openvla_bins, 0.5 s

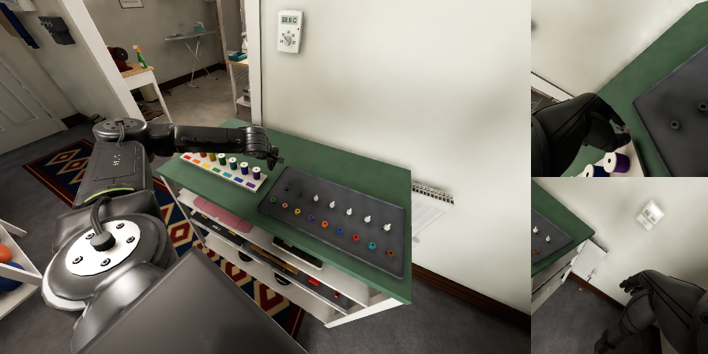R 536 254 136, 0 70 72, 61 -57 55, 81, tips 13 -10 103, 18 89 104, 3 90 105, -11 90 102, -24 88 86. L 25 -41 670, 2 67 75, -41 69 -60, 3, tips 13 -29 104, 13 -52 105, 6 -38 53, -8 -35 48, -18 -34 44. Base. Head 38 46. Camera 558, 0 -70 -72

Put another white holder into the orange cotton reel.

128 128 128 128 128 128 255 128 128 128 128 128 128 128 128 128 128 128 128 128 128 128 47 97 159 127 113 112 0 128 128 128 128 128 128 128 128 128 127 127 127 128 128 128 128 128 128 128 128
